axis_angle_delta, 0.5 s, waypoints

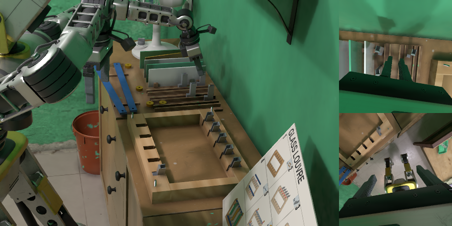R 278 -24 326, 0 0 -100, 0 -100 0, 110. L 465 604 109, 32 12 -94, 27 -96 -4, 19. Base. Camera 638 -1161 941, -13 86 -50, 98 18 5

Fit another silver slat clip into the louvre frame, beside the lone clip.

right position: 0.0 0.0 0.0
left position: 0.3 6.1 -0.6; rotation: -0.83 -0.35 -0.44 2.2
base: 0.0 0.0 0.0
